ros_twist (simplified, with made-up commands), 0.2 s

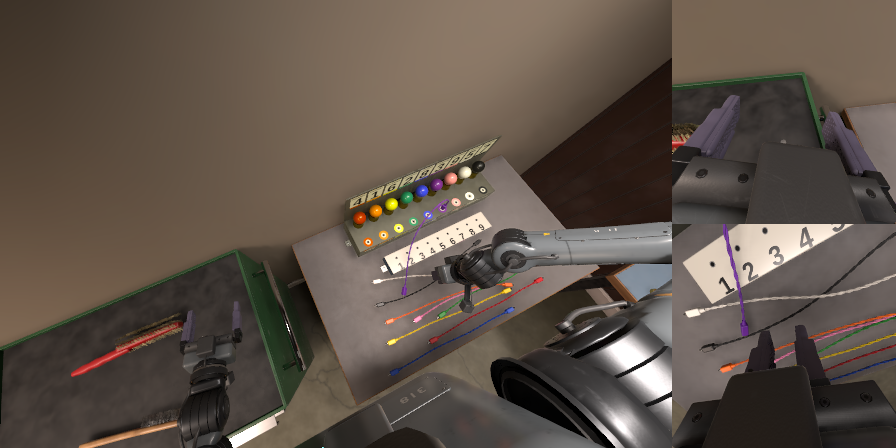R 188 -377 146, 11 -2 -99, -28 -96 -1, 26. L 351 246 265, 91 -12 -40, -21 -96 -18, 94. Base. Head -25 68. Camera 211 -24 904, 33 -16 -93, -42 -91 0

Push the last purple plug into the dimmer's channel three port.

right_twist: {linear: {x: 0.001, y: 0.161, z: -0.084}, angular: {x: 0.17, y: 0.51, z: -0.43}}
right_gripper: {position: 0.026}
left_twist: {linear: {x: 0.000, y: 0.000, z: 0.000}, angular: {x: 0.00, y: 0.00, z: 0.00}}
left_gripper: {position: 0.094}
cmd_vel: {linear: {x: 0.000, y: 0.000}, angular: {z: 0.00}}
head: {pan: 0.00, tilt: 0.00}
